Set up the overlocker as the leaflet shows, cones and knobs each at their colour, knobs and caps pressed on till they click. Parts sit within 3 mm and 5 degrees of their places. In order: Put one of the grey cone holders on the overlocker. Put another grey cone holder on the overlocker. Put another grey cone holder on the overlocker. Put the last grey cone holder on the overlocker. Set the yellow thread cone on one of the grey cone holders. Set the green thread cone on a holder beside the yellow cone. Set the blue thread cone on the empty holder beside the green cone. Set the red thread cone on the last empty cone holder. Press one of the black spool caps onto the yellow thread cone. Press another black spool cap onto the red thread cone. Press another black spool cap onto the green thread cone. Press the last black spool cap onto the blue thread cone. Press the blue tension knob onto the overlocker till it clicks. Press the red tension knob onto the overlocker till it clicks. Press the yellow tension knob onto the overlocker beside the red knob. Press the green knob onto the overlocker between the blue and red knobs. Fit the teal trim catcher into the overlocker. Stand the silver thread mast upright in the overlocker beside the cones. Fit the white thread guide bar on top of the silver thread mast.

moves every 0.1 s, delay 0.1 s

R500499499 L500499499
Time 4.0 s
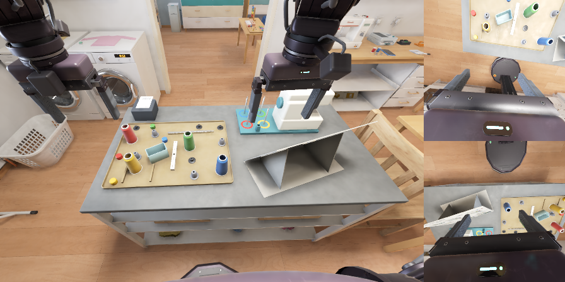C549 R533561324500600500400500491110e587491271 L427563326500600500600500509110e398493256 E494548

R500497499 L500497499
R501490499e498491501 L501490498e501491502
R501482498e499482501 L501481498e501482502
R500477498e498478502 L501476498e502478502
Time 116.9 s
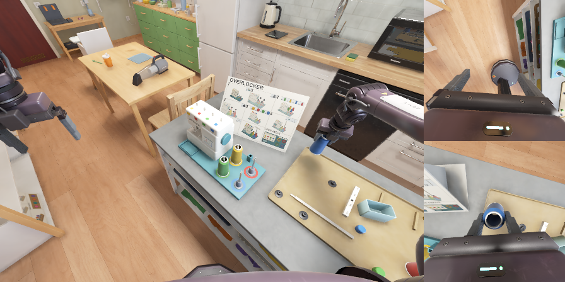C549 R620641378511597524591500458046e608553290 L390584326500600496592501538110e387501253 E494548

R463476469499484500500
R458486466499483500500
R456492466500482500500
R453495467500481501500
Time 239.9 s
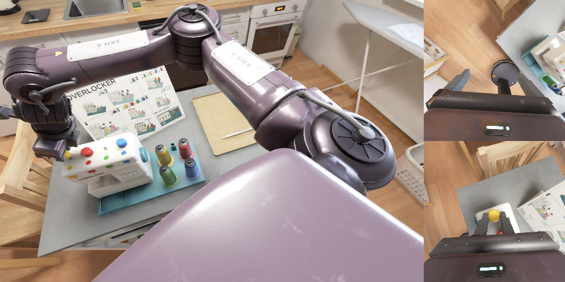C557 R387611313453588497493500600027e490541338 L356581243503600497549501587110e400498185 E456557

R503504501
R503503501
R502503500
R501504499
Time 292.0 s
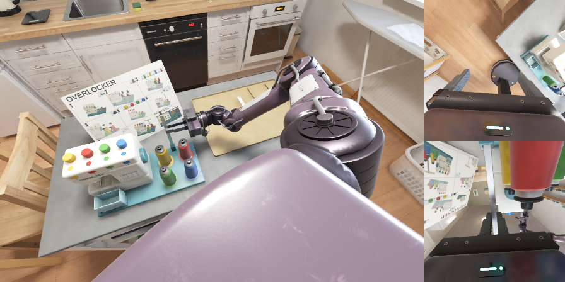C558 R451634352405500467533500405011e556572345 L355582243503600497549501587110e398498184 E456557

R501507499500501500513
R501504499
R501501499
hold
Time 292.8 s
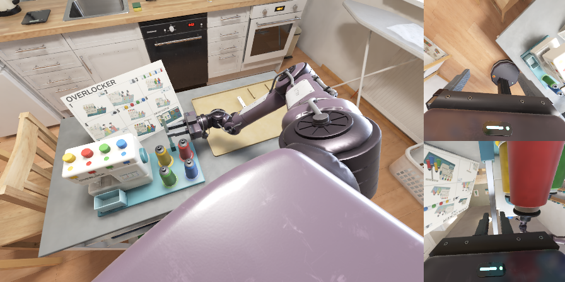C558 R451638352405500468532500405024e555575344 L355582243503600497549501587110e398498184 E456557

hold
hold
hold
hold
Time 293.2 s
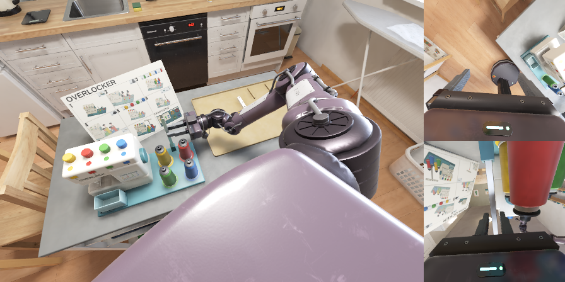C558 R451638352405500468532500405024e555575344 L355582243503600497549501587110e398498184 E456557

hold
hold
R510499502
R520497506
R525489508
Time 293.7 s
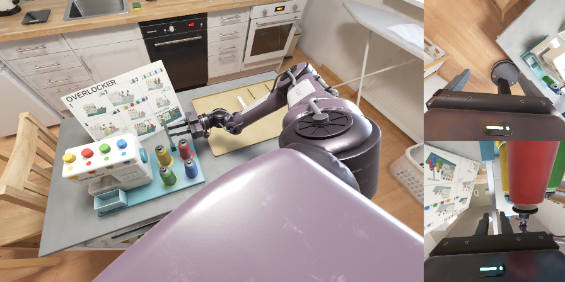C558 R454637353405500468532500405024e556574344 L355582243503600497549501587110e398498184 E456557

R524482509501501499505
R523486514502506495500
R523495519503512491500
R524502522503514489500
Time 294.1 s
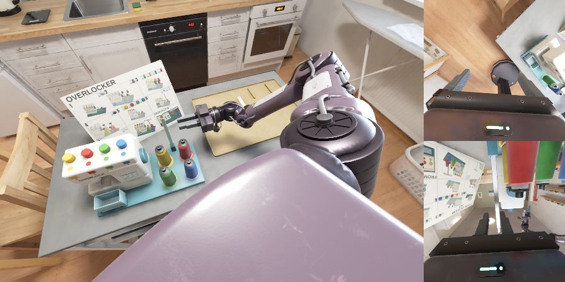C558 R464632359403506475525500403024e565567343 L355582243503600497549501587110e398498184 E456557

R524506522502514488500
R524508522501514488500
R525508523501514488500
R525508523500514487500
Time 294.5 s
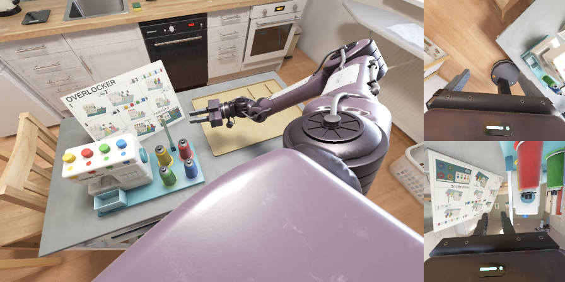C558 R475635369403524497503500400029e576557338 L355582243503600497549501587110e398498185 E456557

R525507522499514488500
R526507522499515488500
R526507522498515488500
R526508521497514488500
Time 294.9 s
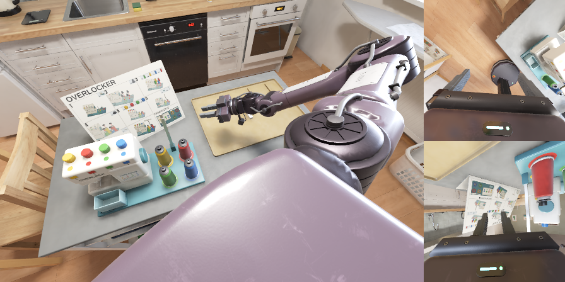C558 R487639380411542517481500402029e584552332 L355582243503600497549501587110e398498185 E456557

R526508521497514488500
R526507522497514488500
R526507521496514489500
R527507520495514489500
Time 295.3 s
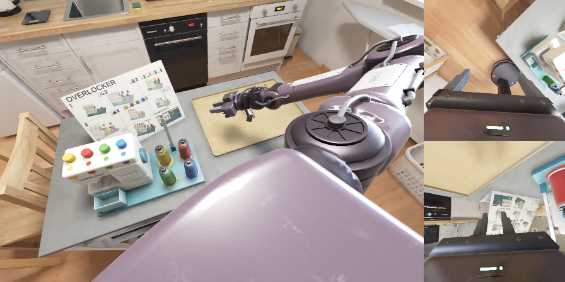C557 R498643390425558532460500408029e589550327 L355582243503600497549501587110e398498185 E456557

R527507520494514489500
R527507521494514490500
R527507520493515490500
R527507519492515490500
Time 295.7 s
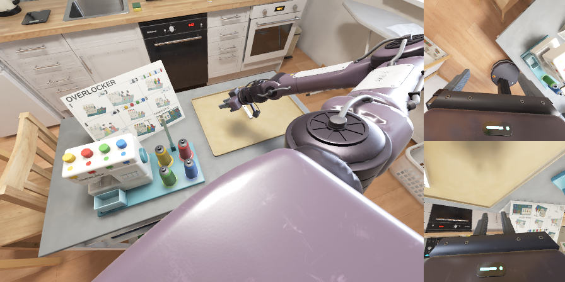C557 R511647399444572541441500419029e590549326 L355582243503600497549501587110e398498185 E456557

R527506519492514491500
R527506519492514491500
R527506518492514491500
R527506517491514492500
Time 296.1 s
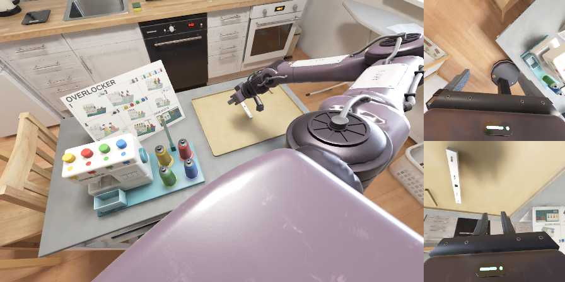C558 R523650408464584541425500434029e588549329 L355582243503600497549501587110e398498185 E456557

R527507517490514493500
R526507517490514493500
R526509517490514494500
R525516516490514495500e471506521
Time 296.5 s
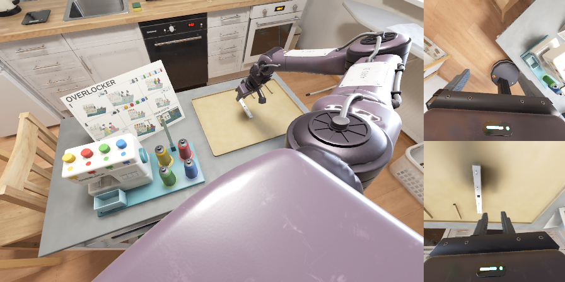C558 R535653416481592533412499452029e581552334 L355582243503600497549501587110e398498185 E456557

R523522514490512495500e465510521
R514521510494508497500e471512516
R506522501
R502511499500501499500
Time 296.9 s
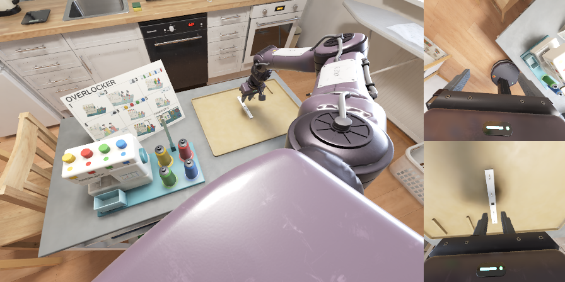C558 R543663421490597524406499466029e569556342 L355582243503600497549501587110e398498184 E456557

hold
hold
hold
hold
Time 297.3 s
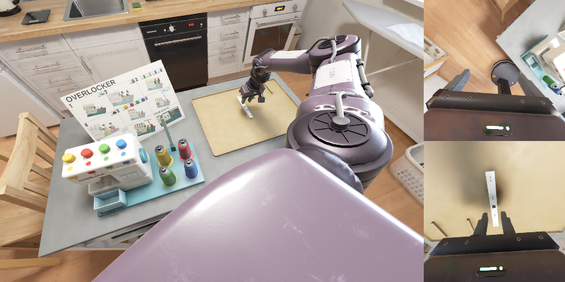C558 R543665421491597524406500467029e567557343 L355582243503600497549501587110e398498184 E456557

hold
R499499498
R499499498
hold
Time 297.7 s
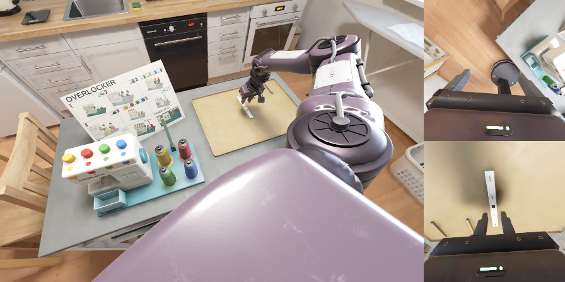C558 R543665421491597524406500467029e568557343 L355582243503600497549501587110e398498184 E456557

hold
hold
R501506498
R501513498
R501518498
